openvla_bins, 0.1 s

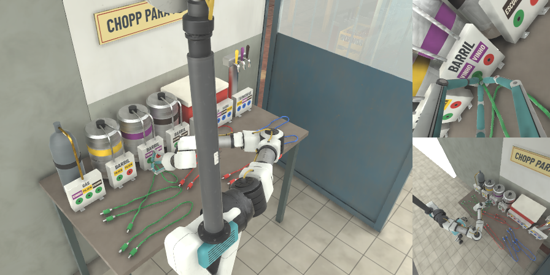R -254 122 1675, -59 9 80, 46 86 24, 11, tips 0 -13 197, 10 6 198, -10 4 199. Base. Camera 1973, 1 -79 -61

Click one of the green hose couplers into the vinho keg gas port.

129 128 128 122 133 124 50 128 127 129 130 129 128 126 129 128 128 128 128
